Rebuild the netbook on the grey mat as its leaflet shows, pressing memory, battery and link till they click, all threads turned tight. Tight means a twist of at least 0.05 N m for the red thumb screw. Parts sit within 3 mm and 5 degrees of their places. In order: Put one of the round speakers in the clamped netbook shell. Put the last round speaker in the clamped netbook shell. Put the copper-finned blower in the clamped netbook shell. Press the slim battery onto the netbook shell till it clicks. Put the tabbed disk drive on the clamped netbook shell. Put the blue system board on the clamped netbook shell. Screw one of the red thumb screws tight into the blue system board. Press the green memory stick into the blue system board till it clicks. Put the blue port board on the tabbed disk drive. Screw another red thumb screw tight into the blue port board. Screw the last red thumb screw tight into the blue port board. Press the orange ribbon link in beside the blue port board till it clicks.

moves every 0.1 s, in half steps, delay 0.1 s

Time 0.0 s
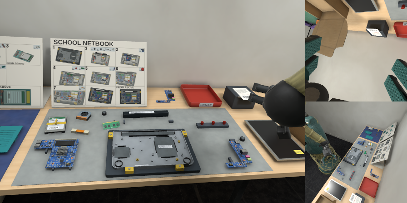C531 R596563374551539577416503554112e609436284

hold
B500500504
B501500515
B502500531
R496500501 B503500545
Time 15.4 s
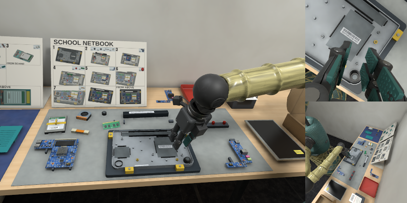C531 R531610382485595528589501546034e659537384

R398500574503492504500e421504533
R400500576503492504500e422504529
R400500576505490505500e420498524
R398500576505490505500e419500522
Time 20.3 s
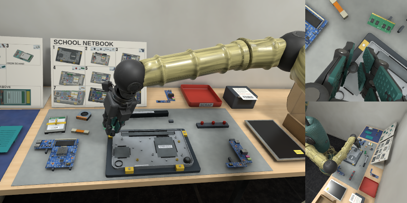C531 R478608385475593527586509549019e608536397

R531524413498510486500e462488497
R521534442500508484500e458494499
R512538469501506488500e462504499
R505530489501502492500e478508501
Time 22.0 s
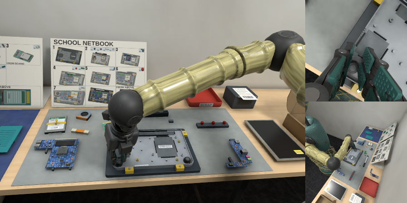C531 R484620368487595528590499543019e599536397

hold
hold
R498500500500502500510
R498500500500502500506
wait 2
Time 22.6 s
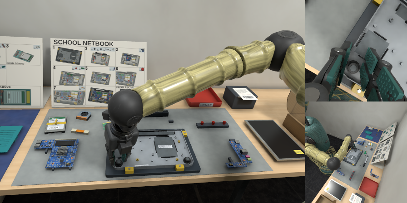C531 R483620368487595528591500542028e598536397

hold
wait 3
R502500500
hold
hold
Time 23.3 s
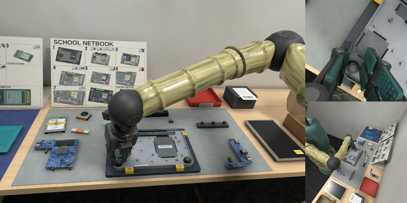C531 R484620368487595528591500542025e598536397

hold
R500492500
R500480500e502492498
R498462500500498500500e510486499
R496452503500492500503e512480497
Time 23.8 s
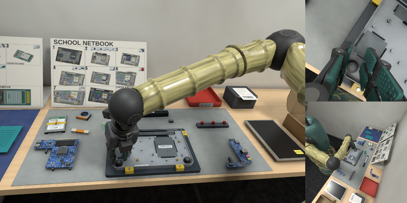C531 R484618368487595528591500542025e599535397

R488458517496480500500e520486498
R478472530490466501524e528504501
R469486542485450506500e538528505
R461496552484438512532e543546507
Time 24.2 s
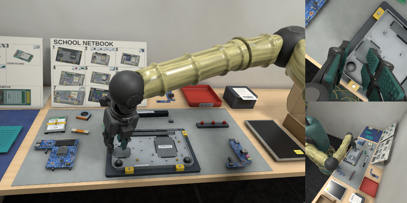C531 R481609372483596523584502555040e603533397

R457498557490432517500e537552507
R456500561498430518513e526550505
R456500561508432515500e507542505
R456500561517434512500e487534504
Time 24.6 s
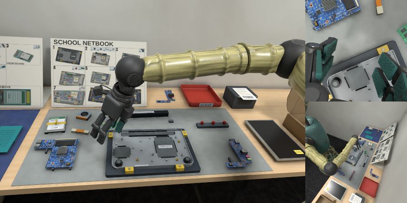C531 R473609384468595503547513587074e610543398

R454498561523434509500e477522503
R458502561528436505500e469518502
R458500561530436506500e464516502
R456500561530436506500e462514501
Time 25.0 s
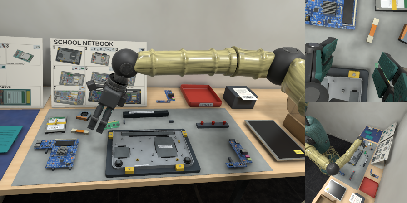C531 R464609398462593499498501600074e605548399

R456500561530438504500e464510500
R456500561530438504500e458508499
R456502561532438498500e446506497
R456500561537438491500e438496494
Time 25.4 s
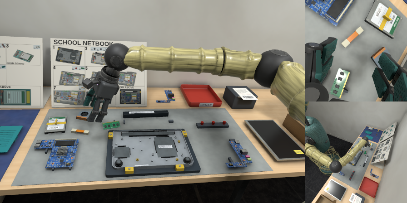C531 R455609411460592499453480586074e597551399

R456502559543438477500e413470487
R460504562547440461500e390452478
R463508556547448449500e369446468
R472516549541458443500e368458460
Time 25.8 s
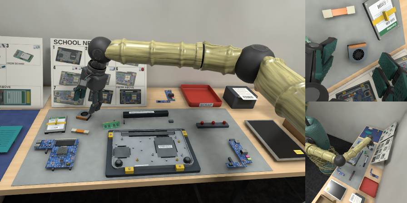C531 R446609425475596510416473547074e578546397

R482522532532472452500
R490528517522486466500
R495522507514496484500
R498514500507500493500
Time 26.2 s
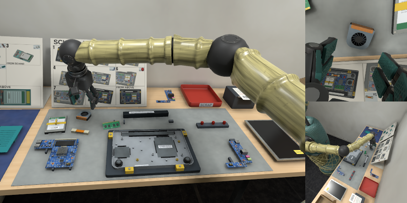C531 R442614433504596528402497522074e556540390

R500508498
hold
hold
hold
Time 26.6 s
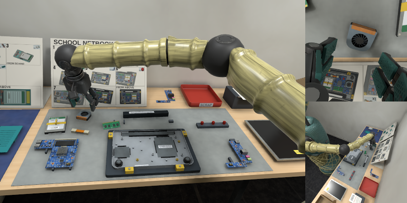C531 R442616433507595531402500522074e554540389

R500512500
R500526498500500500486
R500534498e496526503
R500532500
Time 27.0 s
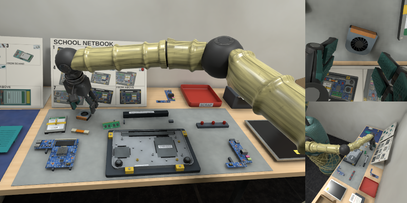C531 R442619433507595531402500522065e553542389

R500522500
R500512498
hold
R500502500
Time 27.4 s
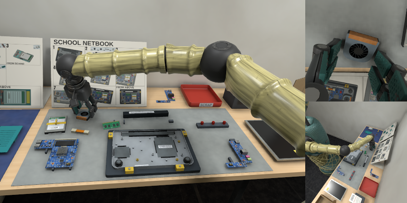C531 R442624433507595531402500522060e553545389

R500500500500500500480
hold
hold
hold
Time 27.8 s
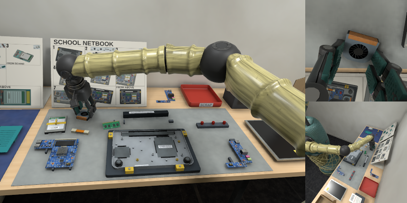C531 R442624433507595531402500522049e553545389

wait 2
R500486500
R500472500
R500448498e504474499
R505430495498502502500e512470501
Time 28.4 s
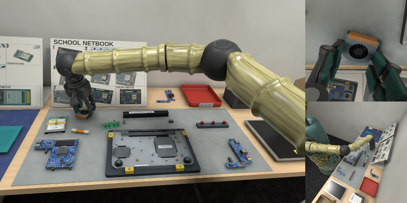C531 R442621433507595531402500522049e553543389

R514430484497510508500e534462506
R526444471496518514500e549470514
R538468456495524522500e574484523
R545488449494530532500e597494528
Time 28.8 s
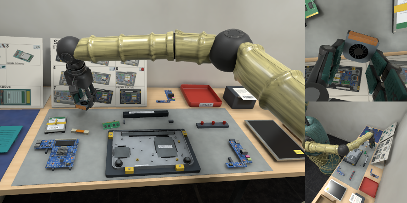C531 R445607429503595530404494528049e560536391

R549500444493532537500e609502528
R549500444493532539500e614508524
R550500442491532537500e608512519
R551500442490532533500e595514514
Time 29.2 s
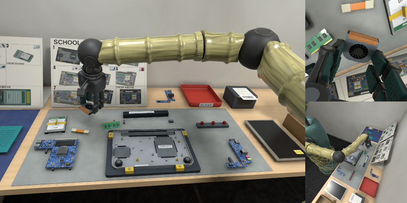C531 R454606417485594529418471550049e582536396

R551502442489534525500e575516509
R551502442488534517500e558512505
R551502442485536506500e542498501
R553502442484536498500e524492499
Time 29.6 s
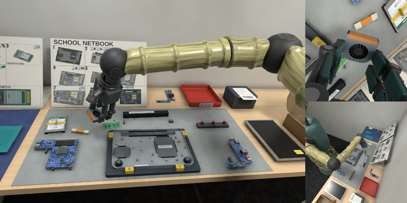C531 R465606405473592529440461570049e600538398

R553502442484538486500e504488499
R553504442481540475500e482480496
R552506440480542465500e462478495
R551508442479542457500e446476493
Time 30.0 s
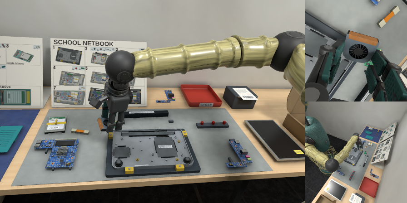C531 R477606392487596523460474588049e602535397

R547520447481538455500e442488495
R540532457487532458500e444504497
R526542471490522467500
R514542486493512479500
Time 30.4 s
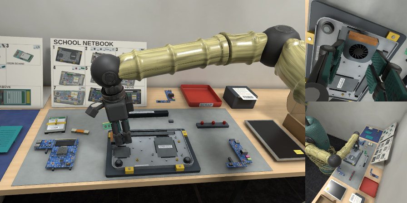C531 R487610380520597509482494598049e592533396

R505532493497504490500
R502520498
R498510498500500498500
hold
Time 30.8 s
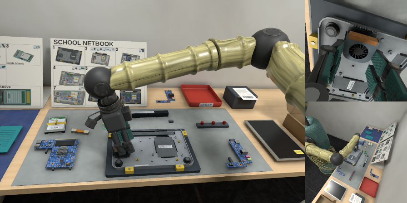C531 R489617378530595505487499599049e587535396

R500500500
hold
hold
hold
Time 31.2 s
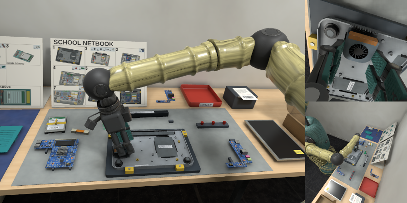C531 R489617378531595505487499599049e586535396

R500504498
R500508498
R500510498e502514502
R498510500e502514502
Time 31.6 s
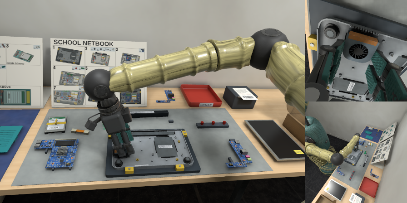C531 R489618378531595505487499599049e586536396

R500510500
R500506500
R500504498
hold
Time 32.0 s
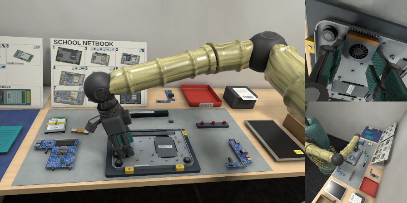C531 R489620378531595505487499599049e586538397

hold
R500502500498500502510
R500500500500500502505
R500498500500500500500
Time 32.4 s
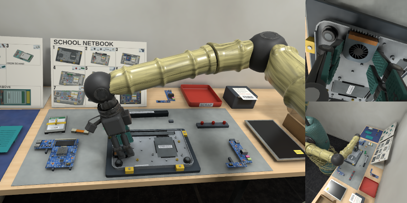C531 R489620378531595504487500599058e586538397

hold
hold
hold
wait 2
R500492498
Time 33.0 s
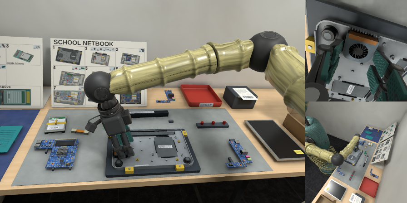C531 R489620378531595504487500599054e586537397

R500480500
R500464504501500504500e514484500
R503454510505498511500e528480499
R508458535513496528500e568480502
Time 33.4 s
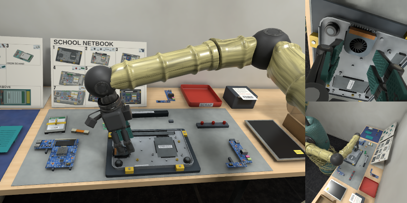C531 R489614379529596505487498599054e587535396

R514470564523494543496e606488503
R523484593530492548500e627500501
R527494612535492545496e623512497
R527498622529494528500e595514496
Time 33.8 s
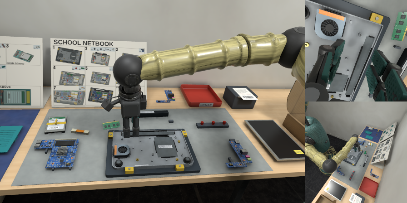C531 R493609395500597524486476596048e607533396

R531498623519498510500e561512495
R531500625504498500500e545514497
R533502621490498501500e536522498
R531508609469496510500e542540499
